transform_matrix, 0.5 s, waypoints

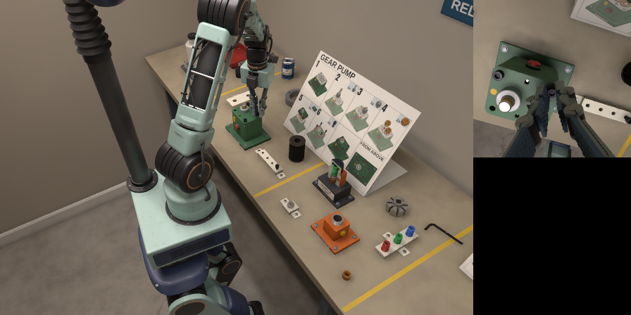R 360 318 981, 0 0 -100, 66 -75 0, 11. Base. Camera -48 -648 1805, 22 67 -71, 93 -37 -6
matrix: 0.753 0.658 -0.002 0.360 0.658 -0.753 0.005 0.318 0.002 -0.005 -1.000 0.981; gripper: 0.011
base: 0.000 0.000 0.000

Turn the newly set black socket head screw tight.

matrix: 0.939 -0.344 -0.001 0.359 -0.344 -0.939 0.001 0.317 -0.001 -0.001 -1.000 0.981; gripper: 0.000
